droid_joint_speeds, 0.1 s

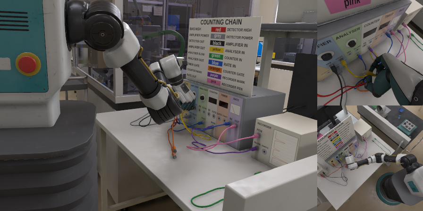R joints 22 35 87 9 -107 131, 458 -534 921, 45 3 -89, -62 -71 -33, 2, tips 18 34 106, 19 57 108, 7 45 63, -10 43 56, -22 42 51. Torso joints 380. Base. Camera -681 -195 1266, 94 -19 -27, -18 -98 3

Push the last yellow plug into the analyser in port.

[0.32, -0.22, -0.64, -0.46, 0.25, 0.86, 1.00, 0.000, 0.000, 0.000, 0.000, 0.000, 0.000, 0.000, 0.000, 0.000, 0.000, 0.000, 0.000, 0.000, 0.000, 0.000, 0.000, 0.000, 0.000, 0.00]
